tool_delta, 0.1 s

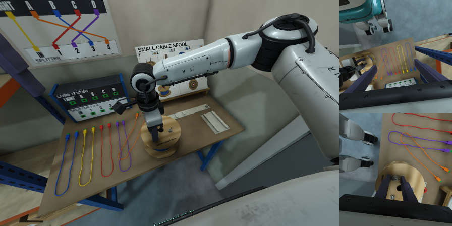R -66 404 265, 0 100 0, -38 0 92, 34. L -307 114 154, 0 100 0, -96 0 -28, 128. Base. Camera 518, 0 72 70, 100 0 0

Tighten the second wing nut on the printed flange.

R499500500500500447500 L500500500 B500500500
